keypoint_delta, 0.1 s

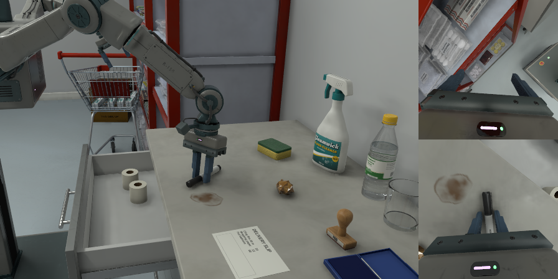R -12 472 908, -8 99 -11, -79 0 61, 27. L -421 323 1796, 43 90 5, -55 30 -78, 110. Camera 1385, 1 37 93, 100 -2 0

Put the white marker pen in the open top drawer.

R500499500485501511514500488 L500500500500500500500500500
